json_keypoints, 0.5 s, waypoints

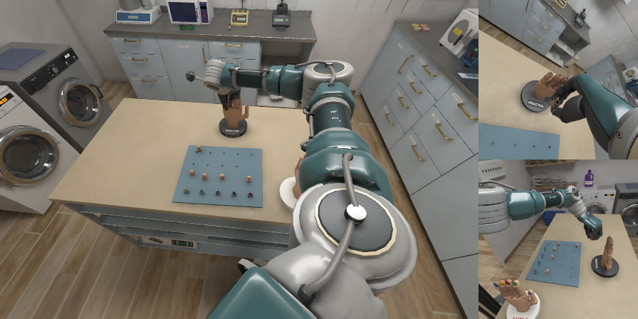R 594 -510 210, 0 -3 -100, 45 -89 3, 9, tips 15 35 124, 24 59 126, 6 58 125, -10 43 56, -22 42 51. Base. Camera 104 -61 716, 41 -44 -80, -73 -68 0
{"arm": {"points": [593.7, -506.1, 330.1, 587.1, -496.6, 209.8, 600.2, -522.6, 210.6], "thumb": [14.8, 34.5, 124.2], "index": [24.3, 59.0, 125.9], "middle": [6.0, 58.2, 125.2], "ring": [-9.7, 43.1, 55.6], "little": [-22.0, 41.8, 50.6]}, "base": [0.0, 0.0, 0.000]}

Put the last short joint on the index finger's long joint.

{"arm": {"points": [605.8, -581.5, 376.8, 600.9, -576.7, 256.6, 613.5, -592.2, 257.1], "thumb": [16.8, 48.2, 119.9], "index": [22.2, 49.4, 122.7], "middle": [5.8, 52.5, 123.0], "ring": [-9.8, 43.3, 55.5], "little": [-21.7, 41.9, 50.6]}}
